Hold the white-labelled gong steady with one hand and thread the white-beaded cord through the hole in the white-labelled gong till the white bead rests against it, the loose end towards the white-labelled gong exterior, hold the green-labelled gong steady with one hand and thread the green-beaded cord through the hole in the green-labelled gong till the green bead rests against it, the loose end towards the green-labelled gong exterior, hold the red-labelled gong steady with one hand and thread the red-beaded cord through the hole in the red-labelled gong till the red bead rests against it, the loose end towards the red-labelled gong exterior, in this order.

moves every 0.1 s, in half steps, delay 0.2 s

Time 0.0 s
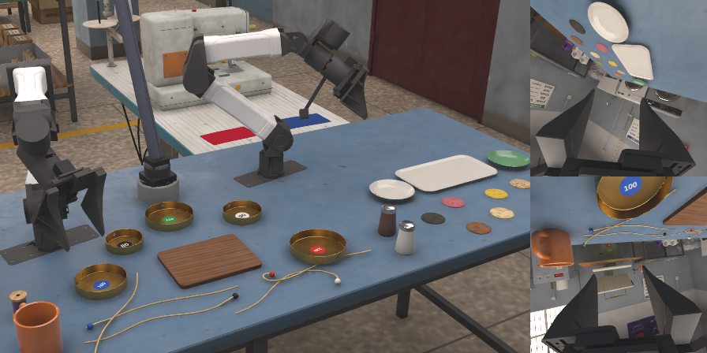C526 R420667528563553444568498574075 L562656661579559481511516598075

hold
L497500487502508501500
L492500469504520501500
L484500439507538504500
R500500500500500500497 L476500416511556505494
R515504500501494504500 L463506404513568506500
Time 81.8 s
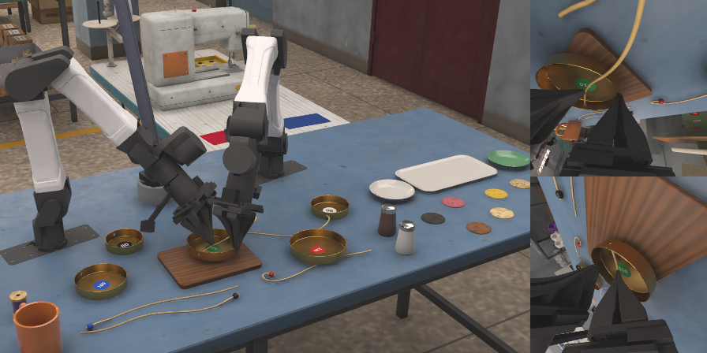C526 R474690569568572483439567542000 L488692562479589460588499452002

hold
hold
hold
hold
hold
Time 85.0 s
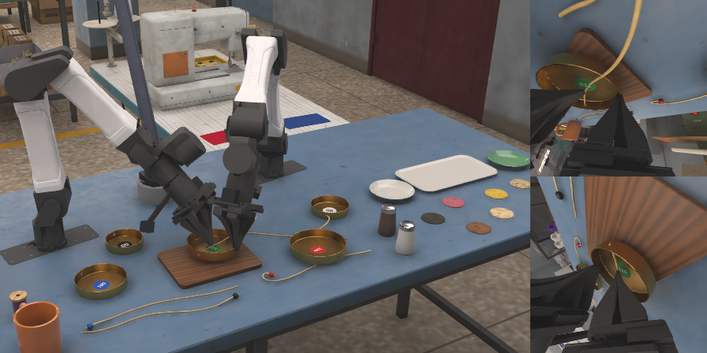C526 R474690569568572483439567542000 L488692562479589460588499452002

R485500473
R484500475
R487498480
R493500488
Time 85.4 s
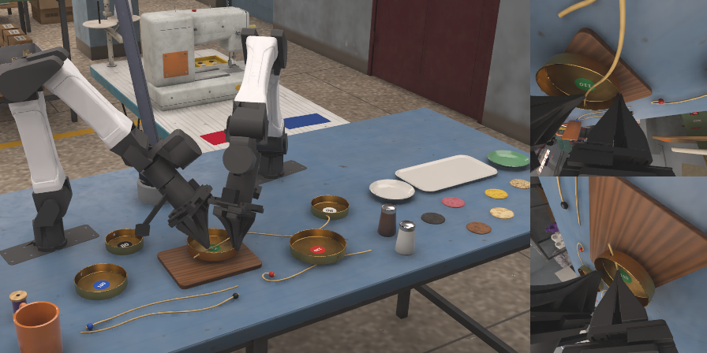C526 R472690565568572483439567542000 L488692562479589460588499452002

R497500495
hold
hold
hold
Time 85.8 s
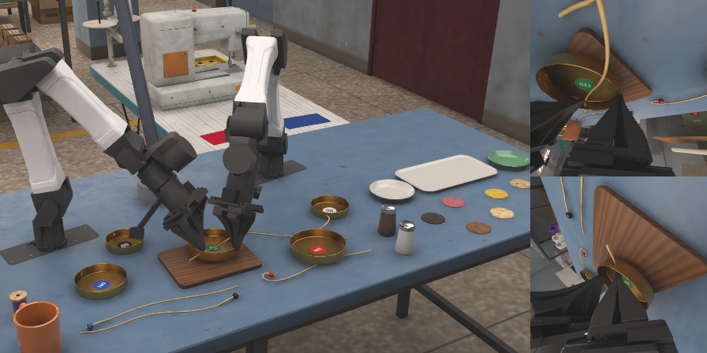C526 R470690562568572483439567542000 L488692562479589460588499452002

hold
hold
hold
hold
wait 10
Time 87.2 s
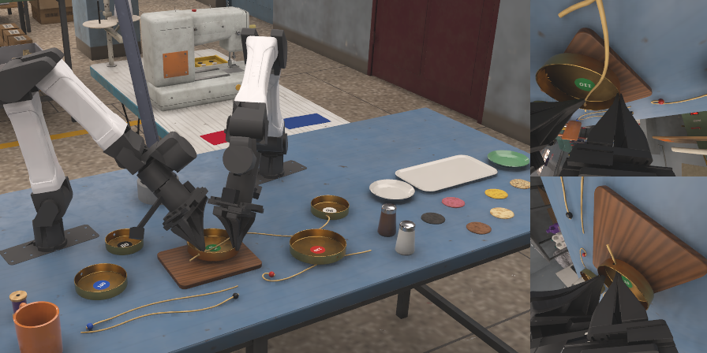C526 R470690562568572483440567542000 L488692562479589460588499452002

hold
hold
hold
hold
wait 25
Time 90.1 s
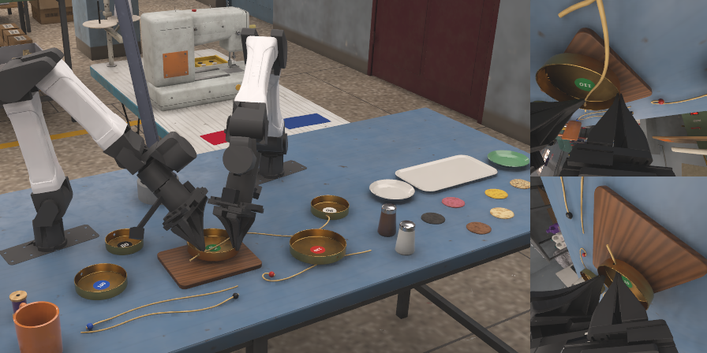C526 R470690562568572483440567542000 L488692562479589460588499452002

hold
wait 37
R500500500500500500512
R500498500
R497490503
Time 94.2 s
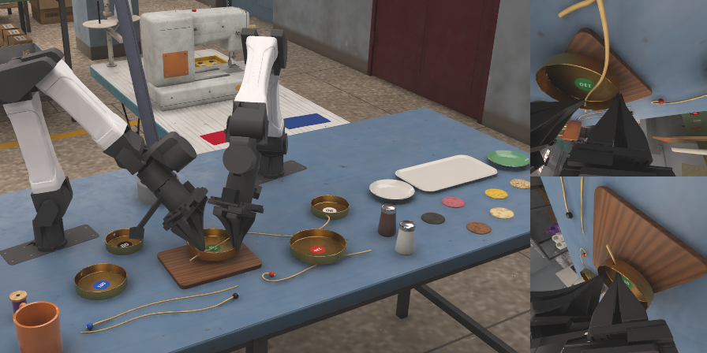C526 R470690562568572483439567542000 L488692562479589460588499452002

R493482504502500501500
R485474500508502502500
R482470497517502505500
R477478485533506507500
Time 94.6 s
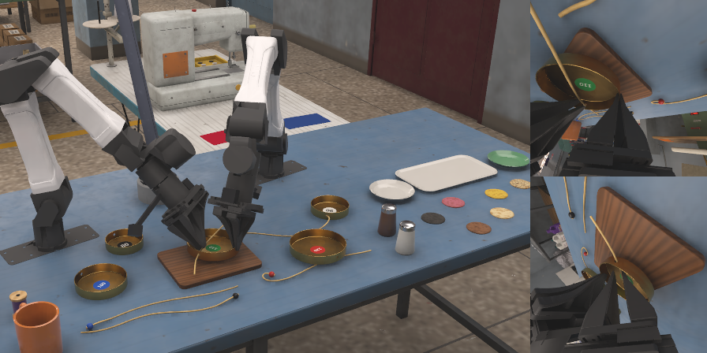C526 R470688562568572483440567543012 L488692562479589460588499452002

R475488472549508512500
R472496465562510515500
R475498462568512515509
R487502465570514516500
